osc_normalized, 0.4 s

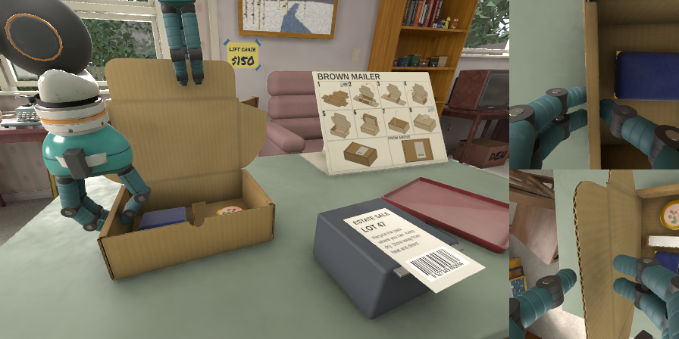R 600 -20 264, 45 -6 -89, -89 -6 -44, 32, tips 0 -24 145, 12 25 146, -12 25 146. L 511 106 54, 18 1 -98, 0 -100 -1, 5, tips 0 11 144, 12 -12 146, -12 -10 146. Base. Camera 193 -24 250, 89 -24 -39, -26 -97 0

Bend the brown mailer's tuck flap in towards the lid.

[-0.001, 0.000, -0.005, 0.000, 0.000, 0.000, 0.70, 0.000, 0.040, 0.001, 0.000, -0.035, 0.001, 0.000, -0.038, 0.001, 0.000, 0.000, 0.000, 0.000, 0.000, 0.000, 1.00, 0.000, 0.000, 0.000, 0.000, 0.000, 0.000, 0.000, 0.000, 0.000, 0.000, 0.000, 0.000]
